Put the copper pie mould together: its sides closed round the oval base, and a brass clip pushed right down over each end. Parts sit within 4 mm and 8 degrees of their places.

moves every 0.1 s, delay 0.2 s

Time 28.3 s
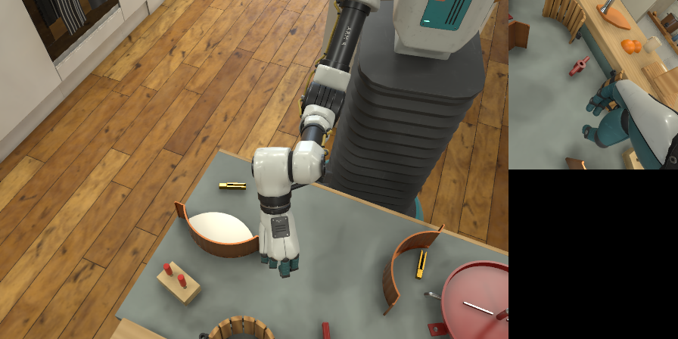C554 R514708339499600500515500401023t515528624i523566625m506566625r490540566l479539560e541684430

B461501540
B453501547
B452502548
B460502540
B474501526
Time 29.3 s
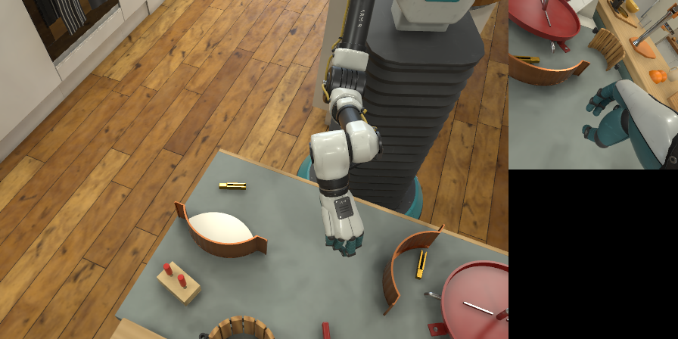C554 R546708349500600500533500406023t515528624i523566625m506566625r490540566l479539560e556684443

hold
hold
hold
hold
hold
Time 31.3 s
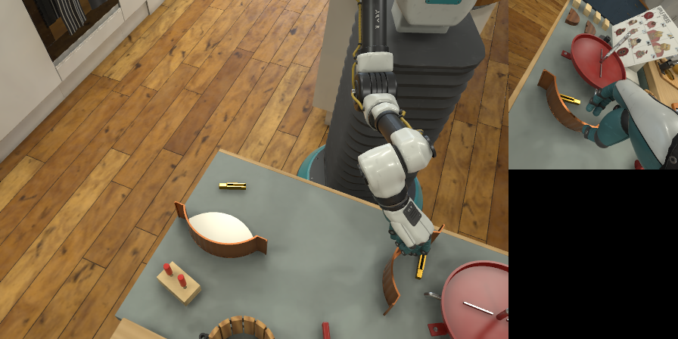C554 R580706349500600500576500436023t515528624i523566625m506566625r490540566l479539560e573679436

R501520501t500504500i500495500m500495500
R501526501
R500522501t500504500i500495500m500495500
R500519501t500503500i500495500m500495500
R501515501t500503500i500495500m500495500
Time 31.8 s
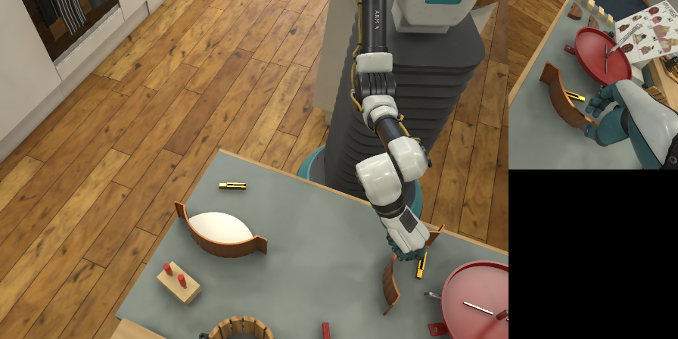C554 R580715348500600500576500435014t515532624i523561625m506561625r490540566l479539560e573681438

R501507501t500503500i500495500m500495500
R501502501t500504500i500494500m500495500
Rt500504500i500494500m500495500
Rt500504501m500495500
Rt500501500i500498499m500499499
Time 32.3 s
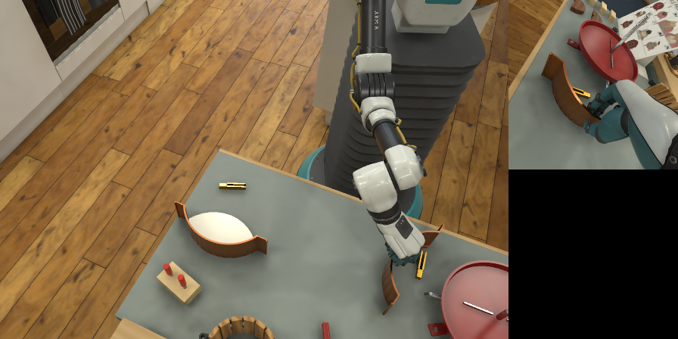C554 R580720348500600500576500435002t515536624i524554626m506554626r490540566l479539560e573681439

Rt501508497i499495498m500497498r500500499l500500499
Rt502516494i498492497m499493496r500500497l501500497
Rt503521491i497489496m499491495
Rm499491495r500500497l501501497
R501495501t503521491i497489495m499490495r500500497l501500497
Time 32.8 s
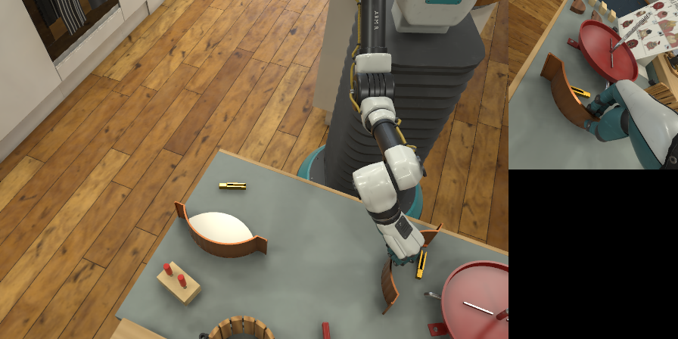C554 R580720348500600500576500435000t515538624i524551626m506552625r490540564l479539558e573681439

R501482501l501500498
R501469501r500500497l500500498
R499463503500504500500
R494466506500509500500t503520492r500501497l500500498
R481475510500517500500
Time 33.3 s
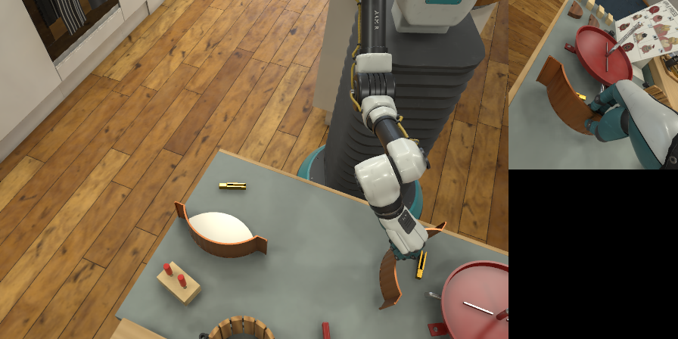C554 R579712349500600500576500435000t515539624i524552626m505552625r490540560l479539554e573681438

R467483515500524500500i496488495r500501498l500501498
R452489521500531500500
R444492525500534500500
R439495530501536499500r499501499l500501499
R439498532501535499500
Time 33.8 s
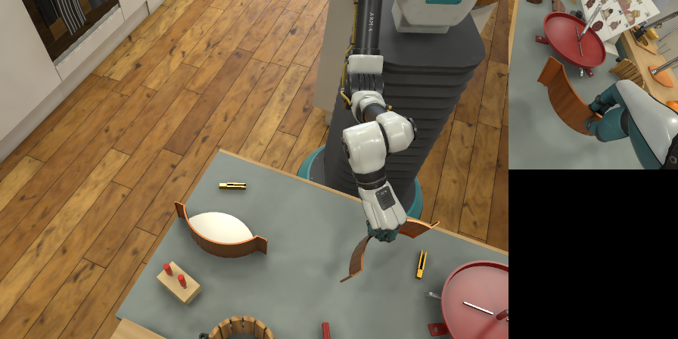C554 R561703357500600500540500408000t514539624i523552626m505552625r490541557l479540552e565688447

R439501532501532499500
R438503530501529500500
R435502526500526501500
R435500522499523502500
R435502522500521502500
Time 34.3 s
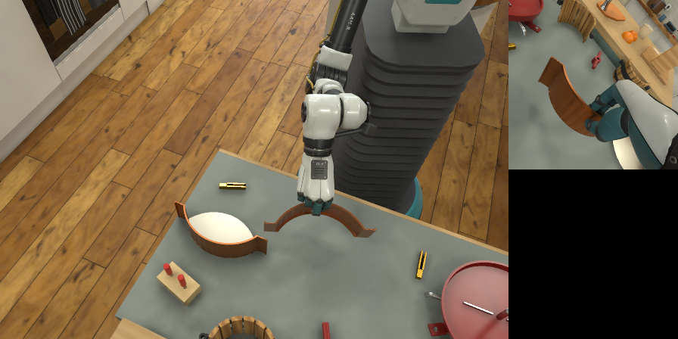C554 R529704372502600500487501401000t514539624i523552626m505552625r490542556l478541551e543693464

R436506523500519501500t502519493r500501499l500501500
R437509523500516501500
R442510521500512501500
R453512516
R467513510500500500500
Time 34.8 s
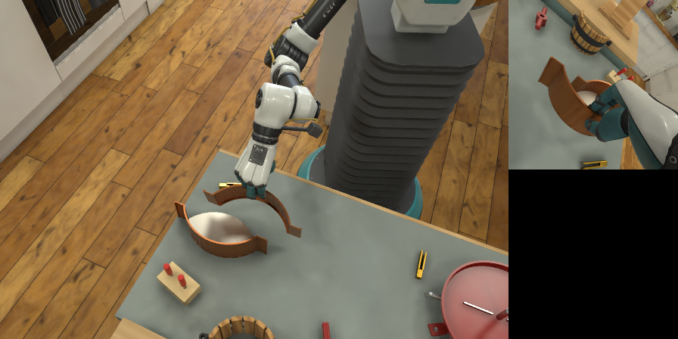C554 R496708382500600500458500409000t514539624i523552626m504552625r490543556l478542551e517684481

R482508505
R494502502
hold
hold
hold
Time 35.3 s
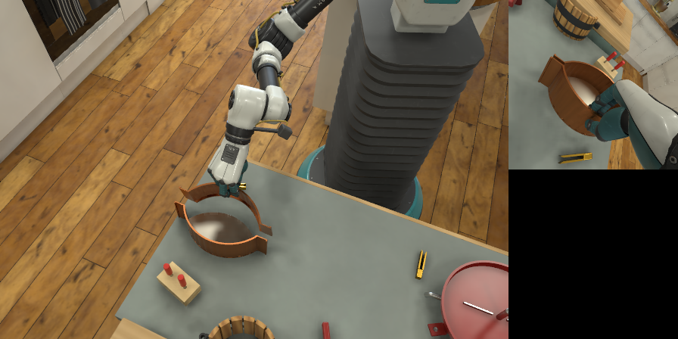C554 R487712385500600500457500409000t514539624i523552626m504552625r490543556l478542551e511679485

R499504495500498500500
R498510491500497500500
R499514492
R500513497
R500511499
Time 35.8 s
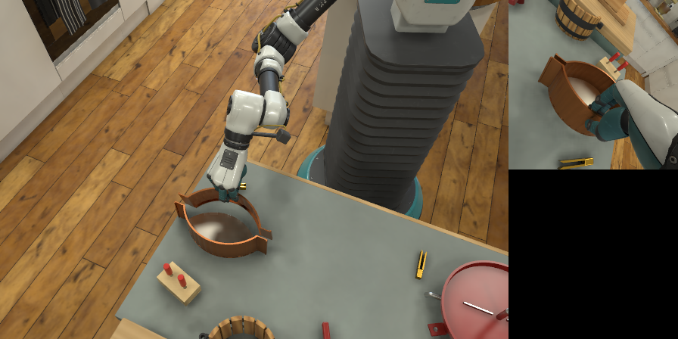C554 R486715383500600500460501408000t514539624i523552626m504552625r490543556l478542551e513681483

R499508498
R498504495
R498501493
R497499492t502521491m501491495
R498499493
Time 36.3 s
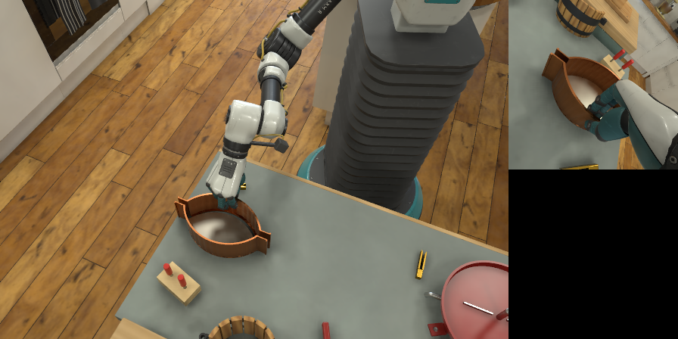C554 R485720381500600500460500408000t514538624i523551625m505551625r490543556l478542551e517683480

R499499495
Rm499492496
hold
hold
Rt501511497i499494498m500496498
Rt500499500i500499500m501500500
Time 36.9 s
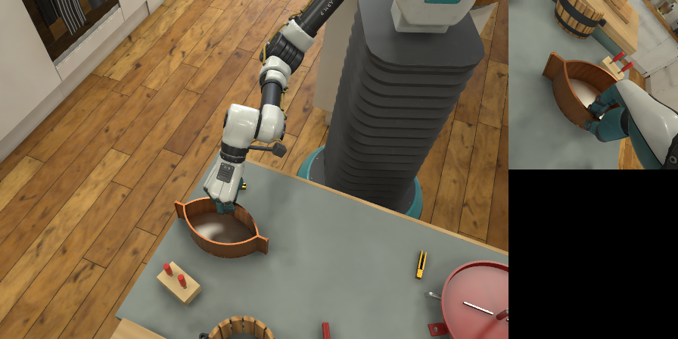C554 R484720378500600500460500408000t514537624i523551626m507551625r490543556l478542551e518683476

Rt500498500i500502500m500502500
Rt500496500i500504500m500504500
R501499501t500495500i500510501m500509500r500499502l500499501
Rt501495500i500509500r500497503l501498505
Rt501500500i501505499m500505500r500498506l500499503
Rr500499504l501498505
R501490501t501497500i501505500m499505500l501499504
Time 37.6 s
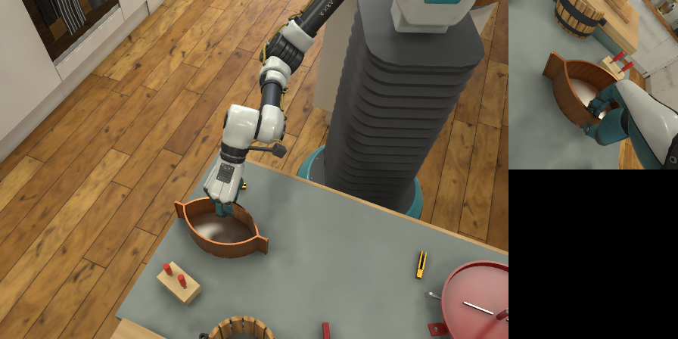C554 R484720378500600500460500408014t514531624i523560626m507560625r490541558l478540554e518683476

R501478501r500500502
R501467501r500500502
R501463500r500500502l500500502
R501470500r500500502
R501484501r500500502
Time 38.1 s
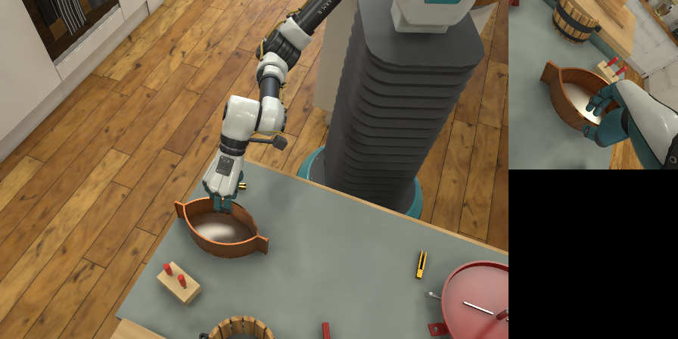C554 R484710378500600500460500408022t515528624i524566626m506565625r490540563l479539559e515680476

R501495501r500500502
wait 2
Rt500499500i500502500
Rt500490502i499512502m500493496
Rt500476502i496525502m499479477
Rt500468500i493533499m500478460
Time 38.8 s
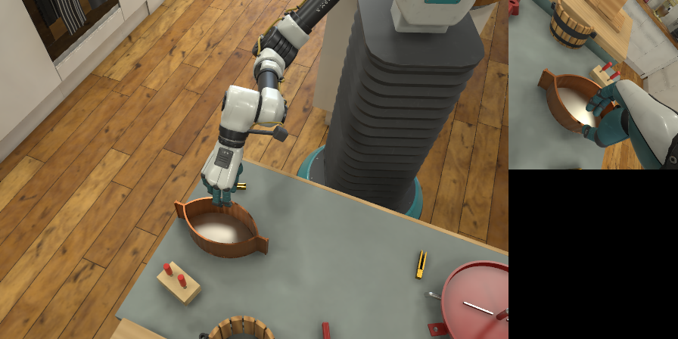C554 R484706378500600500460500408024t515527624i524567626m506565625r490540566l478539560e514679475

Rt500471497i494527496m500488459
Rt500481496i495515496m501499474
Rm501501489
hold
Rt500499500
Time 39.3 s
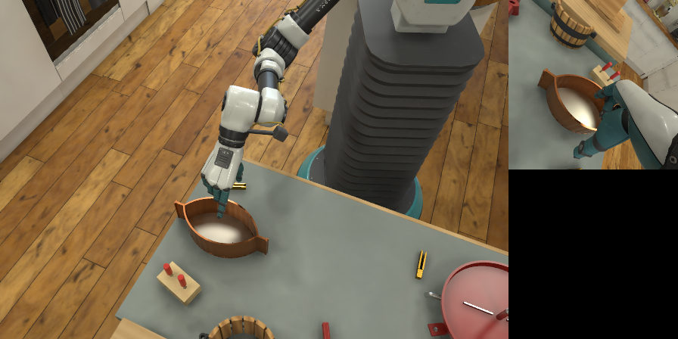C554 R484706378500600500460500408069t515490623i516604624m506544577r490540566l478539560e514679475

Rm500500499
hold
R500498503501495499500t500513502i499489502
R499499506502486497500t500512502
R497498511502479494500t500514501i500487501
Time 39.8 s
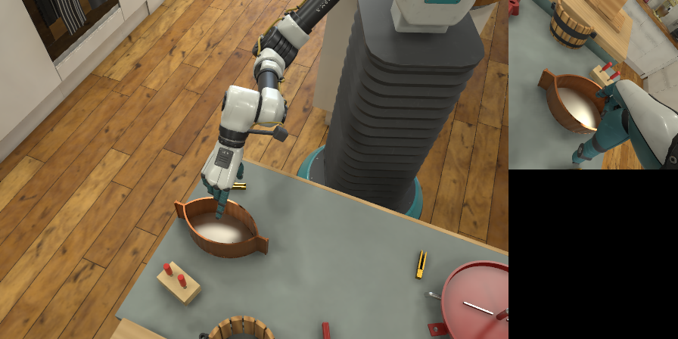C554 R484706378500600500460501408071t515488623i515605624m506544574r490540566l478539560e513678476

R494497515501475491500t500510500i500490500
R493495519500475488500t500509499i500490499
R493495524500478486500t500510500i500490500
R493498527499483484500t500510500i500489500
R493505530499489483500t500511500i500488500
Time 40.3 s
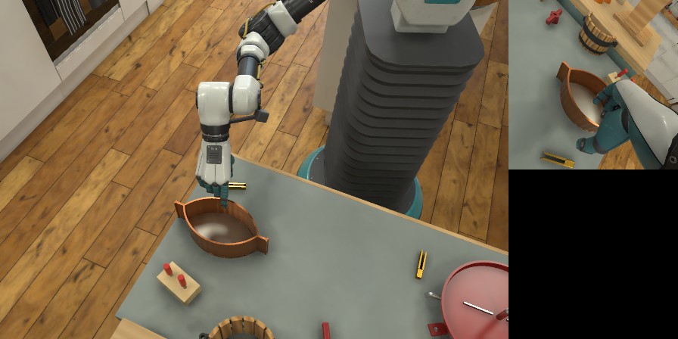C554 R482706385513599505497506400041t515508624i515585625m506544574r490540566l478539560e501665482

R492515529497496481500t500509500i500488500
R490524525494505479500t500509500i500494500
R490528520494512481500t500500499
R492528516497516485500t501504499i501493499r500500499l501500499
R496520511500513490500t500503500i500498500r500500501l501500500
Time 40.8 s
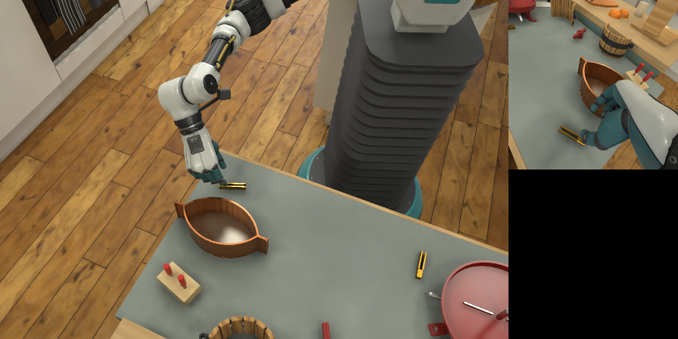C554 R479712397540592503509499400021t515521625i515570626m506543574r490540566l478539560e496658488

R499509506501507496500t501507499i501493498m500500499r500500499l500500499
R501501502t500502500i500501500m500500501r500500501l500499500
Rt500504499i500495499m500500499r500500499l500500499
R502498501500500500500t499497501i499503501m500500501r500500501l500500501
Rt500504499i500496499m500500499r500500499l500500499
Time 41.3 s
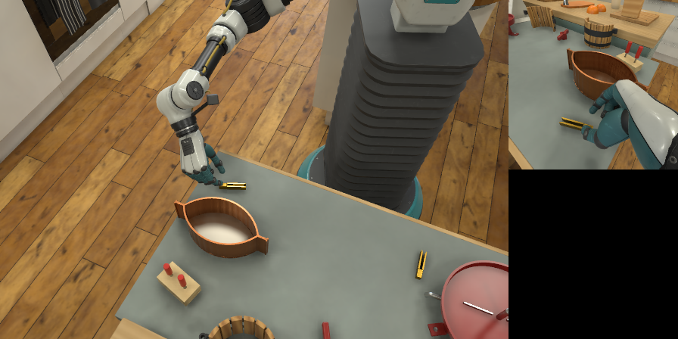C554 R476720401553585493491497400012t516527624i516565624m506543574r490540566l479539559e496658492

Rt500499501i500504501m500500501r500500501l500500501
R501499500
R501506500
R502513500
R502517500
R502516501t500506500i500495500
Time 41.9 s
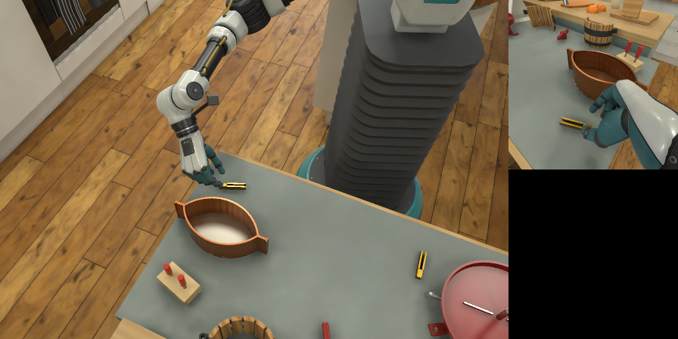C554 R476721401553585493491497400014t515526625i516568626m507543574r490540566l478539560e497659491

R501514501
R501510501t500506500i500494500
R502506501t499505500i500494500
Rt499505500i500494500
Rt499505500i501494500
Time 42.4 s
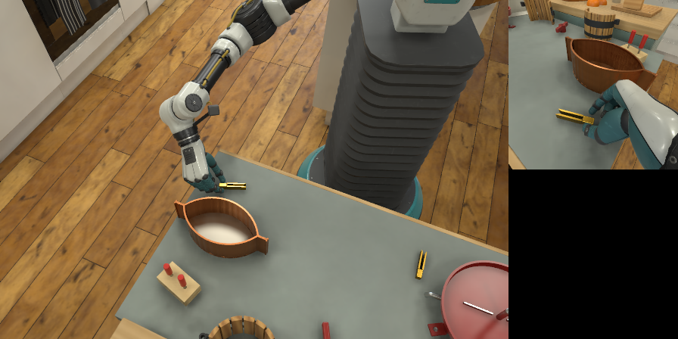C554 R476730401553585493491497400006t516532625i516562626m506543575r490540567l478539560e500665487

Ri500497500
Rt499507498i501493498m500500499r500500499l501500499
Rt500512495i502488495m500500497r500500497l501500497
Rt501516494i503485494
Rm500500497r500500497l501500497
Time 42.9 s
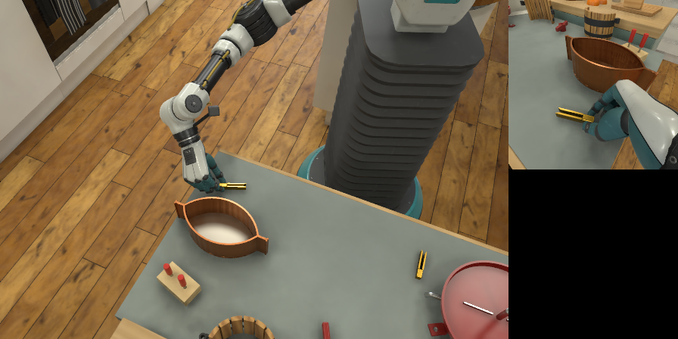C554 R476730401553585493491497400001t516534625i516558626m507543574r490540566l479539560e500665487

Rt500516495i502486495m500500497r500500497l501500497
R502497500m500500497r500500497
R503486500500497501500m500500497r500500497l500500498
R504473498501493502500t500513496i502487496m500500497r500500497l500500498
R507463493505485508500t500509497i501491497m500500497l500500498
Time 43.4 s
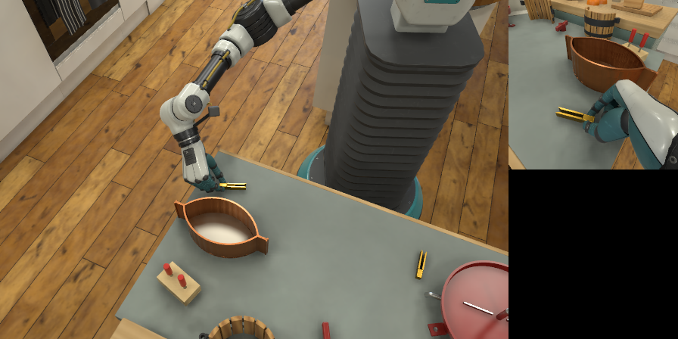C554 R476730401553585493491497400000t516535625i516557626m507544570r490540561l479539555e500665487

R512463487508480513500t500508498i501492498m500500497r500501498l500501498
R516466480511480516500t501510497i502490496m500500497
R519471476513485517500t501512496i502489496r500501499l500501499
R518474473513492519500t502513496i502488496m500501498r499501499l500501499
R515475472513499520500t502514495i502487495
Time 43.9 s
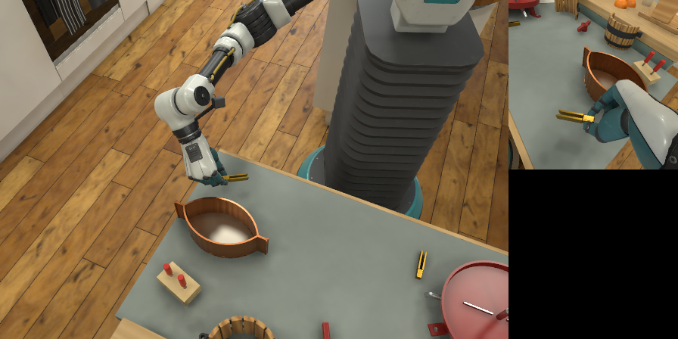C554 R480716397538591513516508402001t515535625i516557626m507544565r490540558l479540552e501663480

R515479472511506521500t502515495i503485494r500501499l500501499
R516483472509510521500r500501499
R517489475507514520500
R517491476506516520500r500501499
R517491478505517521500
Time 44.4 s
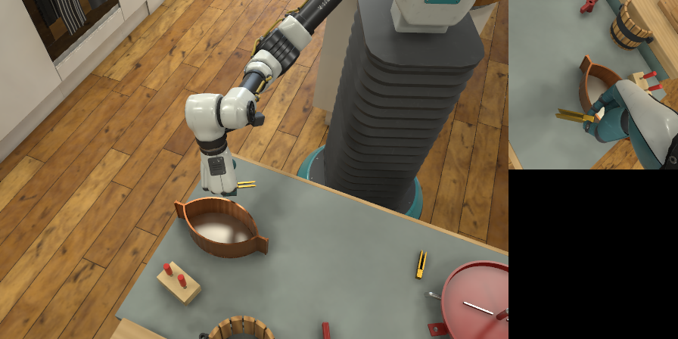C554 R486706383507594533508532406001t516535624i517557626m507545563r490542557l478541551e515670459

R517489479503518522500
R519487480501517523500
R520486481499516524500
R521485481498514526500
R520486481497511528500
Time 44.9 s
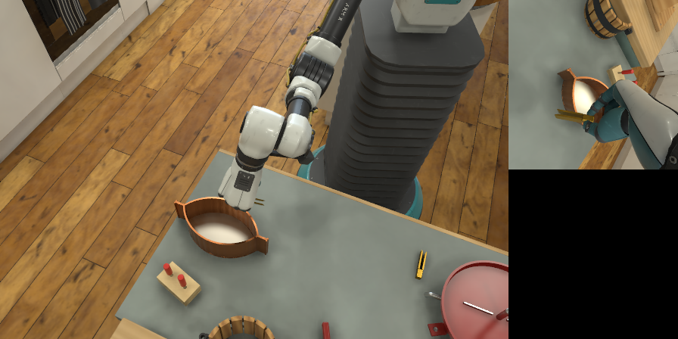C554 R493701372485590541468535412001t516535624i518557626m507545563r490543556l478541551e536674443

R520488480497506530500
R519491480498501532500
R520496480500495532500
R519502480502490531500t503515495
R514508483503486523500
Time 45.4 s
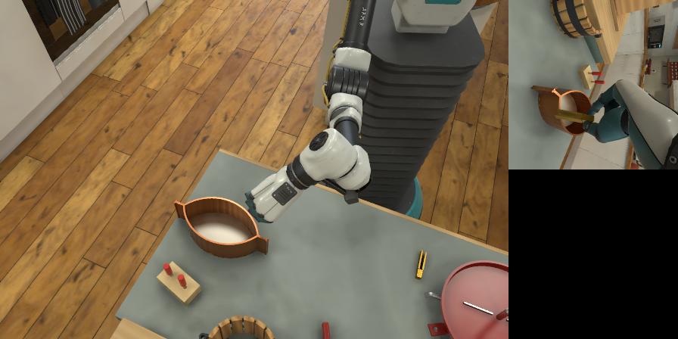C554 R500694362451577541443508418001t516535624i518557626m507545563r490543556l478541551e557676435

R508512488503486515500
R503509494502490508500
Rt501513496i500488496
Rt501509497i500492497
R502499501t501508498i500493498l500500501
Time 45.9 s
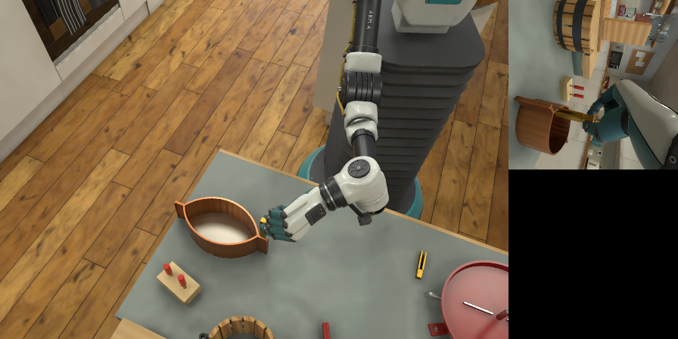C554 R505696354421553531460493408001t517535625i517557626m507545563r490543556l478541551e565681438

Ri501493498m500500501r500500501
hold
Rt500507498m500500502r500500501l501500501
R500498502
hold
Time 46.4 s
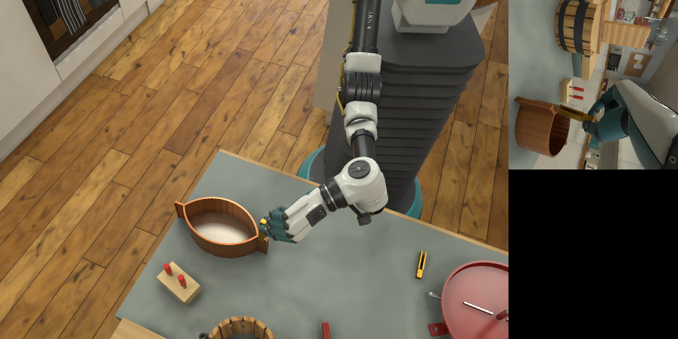C554 R505696354420553530461493408001t518535625i516558626m507545564r490542557l478542552e565681439

hold
hold
R501498501503497499500
R501499502506495498500
R500501502506495498500
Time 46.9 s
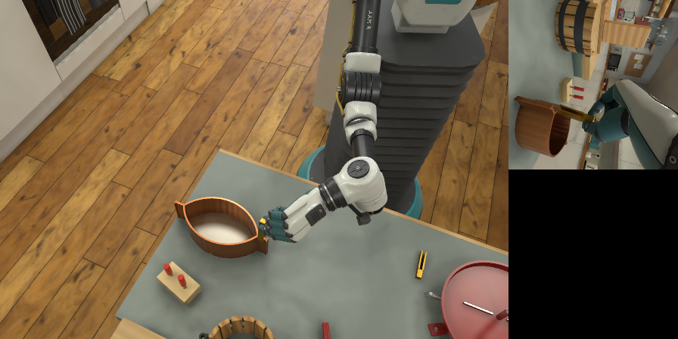C554 R505696354420553530462495408001t518535625i516558626m507545565r490543557l479541552e565681439

R500504502505496498500
R501506502
R501507502501499500500
R502505501t498507498r500500501
hold
